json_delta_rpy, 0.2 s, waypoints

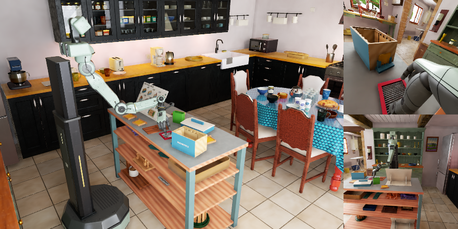R 550 -349 51, 17 -30 -94, -84 -53 2, 52, tips 19 7 149, 19 105 150, 8 52 89, -13 48 80. Base. Camera -694 -1856 1007, 60 70 -39, 76 -65 -1

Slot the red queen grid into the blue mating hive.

{"arm": {"position": {"x": 0.0, "y": -0.1, "z": -15.1}, "rotation": {"roll": 0.0, "pitch": 0.0, "yaw": -0.1}, "thumb": {"thumb_x": 0.0, "thumb_y": -0.2, "thumb_z": 0.0}, "index": {"index_x": 0.0, "index_y": 0.2, "index_z": 0.0}, "middle": {"middle_x": 0.0, "middle_y": -0.1, "middle_z": -0.8}, "ring": {"ring_x": 0.0, "ring_y": 0.0, "ring_z": 0.1}}}
